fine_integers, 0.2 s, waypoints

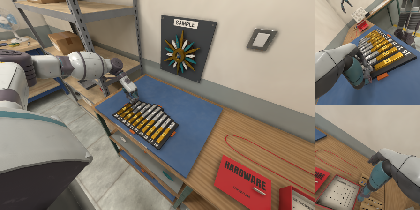R 556 -414 320, 0 0 -100, 100 0 0, 119, tips 21 -14 152, 30 130 154, 6 130 155. L 547 575 53, 1 -12 -99, -5 99 -12, 5, tips 24 -40 133, 27 -75 135, 9 -55 78. Base. Head 39 44. Camera 168 51 619, 56 45 -70, 63 -78 0
55631,-41418,31959,22206,22213,8,11900,2126,-1356,15192,2996,12957,15361,573,13026,15452,54689,57466,5254,-813,31261,-1944,492,2428,-3989,13297,2677,-7500,13509,881,-5542,7836,0,0,0,6776,7740

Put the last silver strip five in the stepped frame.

55639,-41425,31952,22206,22214,10,11900,2125,-1354,15192,2996,12955,15362,572,13023,15453,54328,57433,4556,-677,31267,-1945,0,2510,-4550,13072,2761,-6989,13288,885,-5462,7892,4,17,0,6773,7741
